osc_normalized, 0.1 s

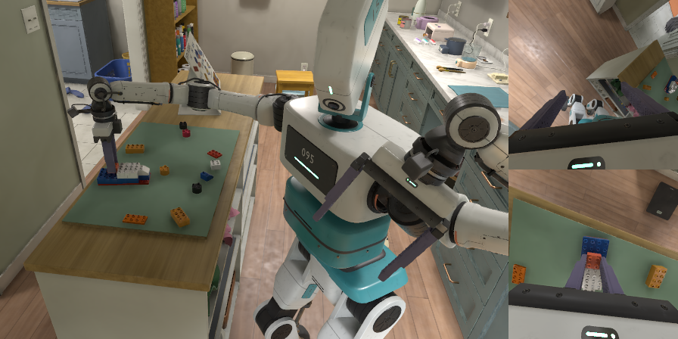R 516 -531 67, 0 1 -100, -37 -93 0, 30. L 250 285 322, 35 -25 -90, 40 -83 39, 128. Base. Camera 637 645 770, -40 -74 -53, -89 45 4

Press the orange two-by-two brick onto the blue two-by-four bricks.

[-0.002, -0.001, -0.019, 0.000, 0.000, 0.000, 0.68, 0.000, 0.000, 0.000, 0.000, 0.000, 0.000, -1.00, 0.000, 0.000, 0.000]
